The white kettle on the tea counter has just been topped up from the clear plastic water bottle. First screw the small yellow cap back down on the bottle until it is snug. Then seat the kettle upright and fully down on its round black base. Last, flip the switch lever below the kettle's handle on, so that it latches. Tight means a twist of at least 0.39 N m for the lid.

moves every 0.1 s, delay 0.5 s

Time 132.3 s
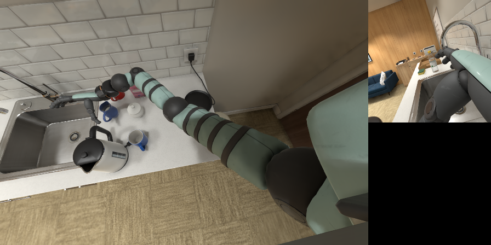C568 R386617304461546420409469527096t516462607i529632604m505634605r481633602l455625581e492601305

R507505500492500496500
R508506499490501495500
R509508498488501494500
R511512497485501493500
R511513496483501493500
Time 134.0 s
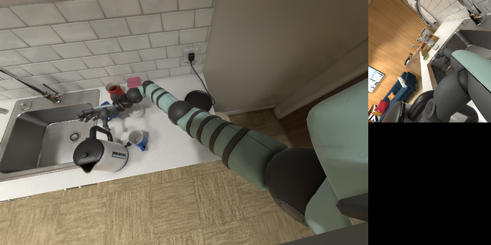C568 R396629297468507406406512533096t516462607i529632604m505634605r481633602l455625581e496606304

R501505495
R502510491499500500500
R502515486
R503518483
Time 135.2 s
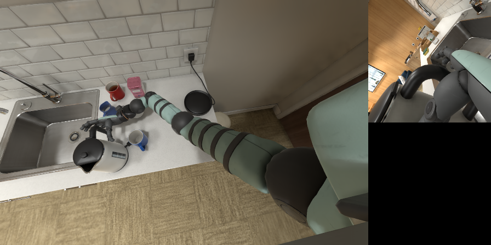C568 R397639288468506405406512533096t516462607i529632604m505634605r481633602l455625581e499615297

R500500500
hold
Ri499495506m500496507r501496506l502494508
Rl501495507
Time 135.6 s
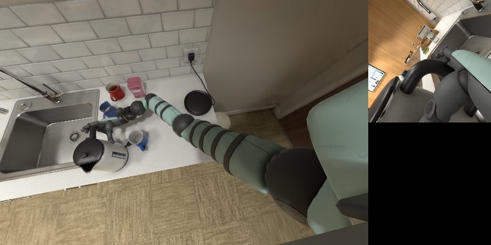C568 R398640286468506405406512533096t516462607i529632604m505634605r481633602l455625581e500617295

Ri499491507m500489507r501486508l501495506
Ri498486508m500485506r501485508l501494507
Ri499488507m500490506r502485507l502489510
Ri498485506m500484504r501485505l502489509
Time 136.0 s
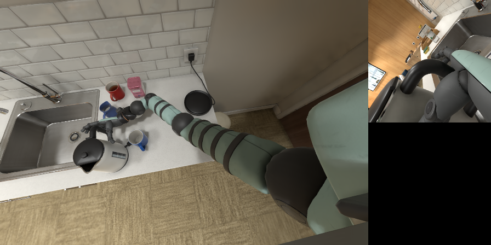C568 R398640286469506405406512532096t516462607i529632605m505633606r481633602l455625582e499616296

Ri498485505m500484503r501484504l503488508
Ri498484504m500484502r501484503l503488507
Ri498484503m500484501r501484502l503487506
Ri498484502m500485500r501484501l503487506
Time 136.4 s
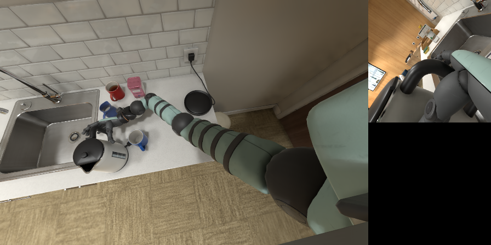C568 R398640286469506405406512532096t516462607i527619615m505619616r483618613l457616592e499616296

Ri498484501m500485499r501485500l503487505
Ri499484500m500485498r501485499l503487504
Ri499485498m500486497r501485497l503487503
Ri499485497m500486496r501486497l503486502
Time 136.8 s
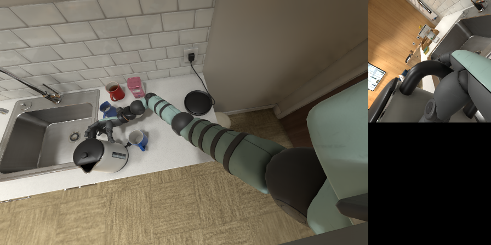C568 R398640287469506405406512532096t516462607i525599622m505600620r485597618l460602602e499616296

Ri499485496m500487495r501486495l503486501
Ri499486495m500487494r501487495l503486500
Ri499486494m500488493r501487494l503487499
Ri499487493m500489492r501488493l503487498
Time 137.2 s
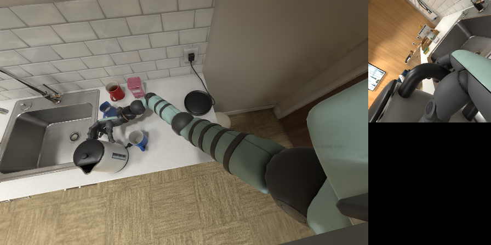C568 R398640287469506405406512532096t516462607i524580623m505582619r486579618l463589607e499616296

Ri499488493m500490492r501489492l503487498
R500501497i499488492m500490492r501489492l503487497
R499501496i499489491m500491491r501490491l503488496
Ri499490491m500492491r501491490l502488495
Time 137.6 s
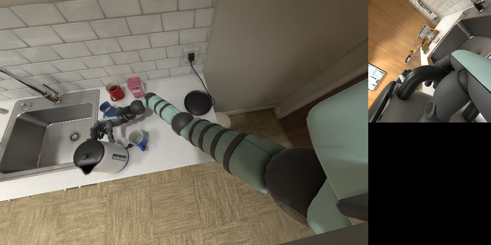C568 R398640287469507405406512532085t516462607i522561618m505564613r488561613l466573609e499616296

R500501496i499491490m500493490r501492490l502489494
R500501496i500492490m500494490r500493490l502489494
R499501496i500495492m500495490r500494489l502490493
R499501497i500498494m500496490r500495489l502490492
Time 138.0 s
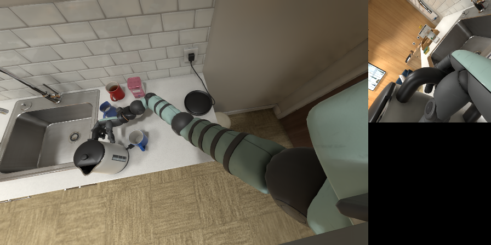C568 R397640287469506405406512532068t516462607i520542607m505549601r489543602l470556606e499616296

R500501497i500500495m500496490r500496489l502491492
R500501497i500500496m500497490r500497489l502492491
R499501498i500500496m500498490r500498491l501492491
R499500499i500501496m500498490r500500493l501493491
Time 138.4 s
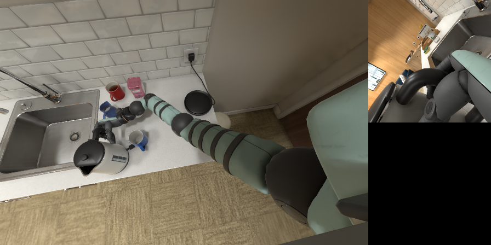C568 R397640286469506405406512532058t516462607i520530594m505540588r490533588l473542599e499616296

R499500500i500501496m500499490r500502495l501494490
R500500501i500501496m500499490r500502496l501495490
Ri500501496m500500491r500503496l501495490
Ri500501496m500501493l500497491
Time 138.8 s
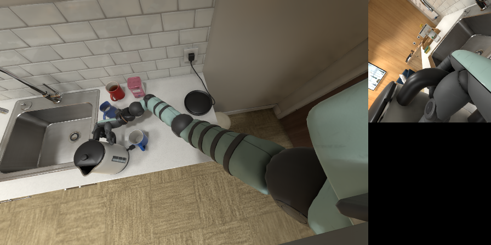C568 R397640284469506405406512531055t516462607i520529588m505535577r490528573l475531588e499617295

Ri500501495m500502495r500503497l500499495
R499499503500501499500t500501501i500501496m500504498
R498496503499501499500i500502496m500505500r500503497l500500501
R497493502497501499500i500502496m500506501
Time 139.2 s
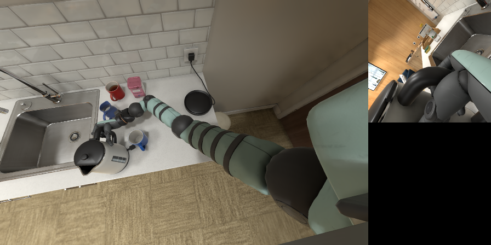C568 R396640283469506405406512531054t516462606i520530582m505532569r490529567l476523576e499617294

R496487500495502499500t501501501m500506501
R496482499495502498500i500502496m500502495
R497478499495502498500i500502497m500500492
R496473500495502499500i500502496
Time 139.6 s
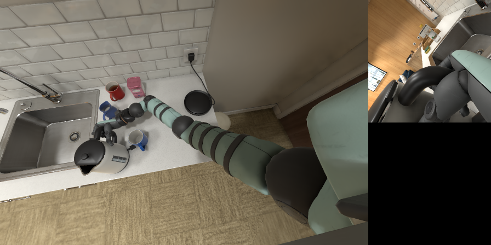C568 R397640283468505405406512532056t515462606i520532576m505533569r490531565l476522570e499618294

R497467500t499500500m500500491l500499498
R497462500l500499497
R499463500498500498500l500499496
R499468500
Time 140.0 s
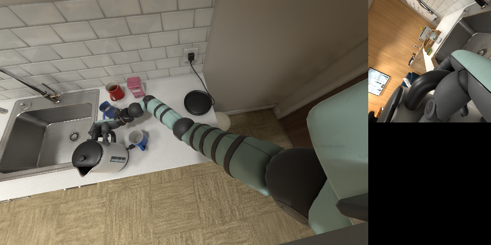C568 R396635283467499406407515533059t515462607i521534573m505539570r489532565l476522571e500620292

R499473500
R499477501
R499482501
R499488500
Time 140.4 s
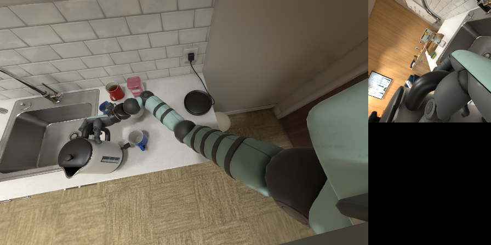C568 R395620283465496406407515534059t515463607i521535574m505539570r489532565l476522569e501622290

R498493500
hold
hold
R499498500497500499500
